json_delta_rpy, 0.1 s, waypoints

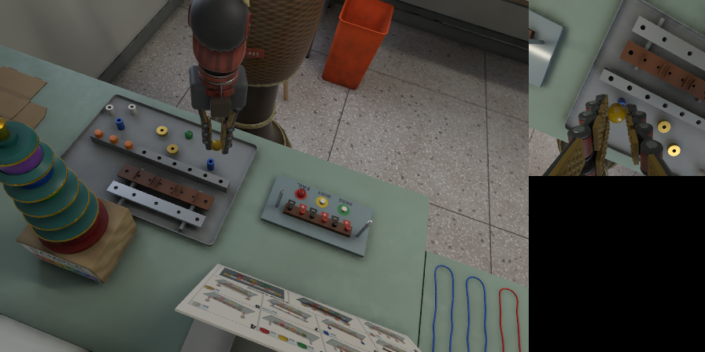R 582 -53 169, -1 -1 -100, 23 -97 0, 18. Base. Camera 1016 -1 743, -53 8 -84, -6 99 13

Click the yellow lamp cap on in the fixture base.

{"arm": {"position": {"x": 10.0, "y": 93.3, "z": 1.2}, "rotation": {"roll": 0.3, "pitch": -0.4, "yaw": 21.2}, "grip": 0.00}, "base": {"forward": 0.6, "left": 0.6, "turn_left": 0.0}}
